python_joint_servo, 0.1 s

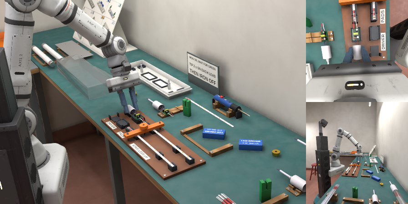R joints 60 10 127 -32 50 -64, 174 -372 38, -37 -17 -91, -45 89 1, 26. Torso joints 305. Base. Camera -1293 -430 761, 90 -1 -43, -5 -100 -8
arm.servo_j([1.039, 0.166, 2.213, -0.552, 0.881, -1.121])
arm.gripper.move(0.026)
torso.move(0.305)
base.move(0.000, 0.000, 0.000)

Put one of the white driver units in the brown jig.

arm.servo_j([1.039, 0.170, 2.215, -0.555, 0.876, -1.117])
arm.gripper.move(0.000)
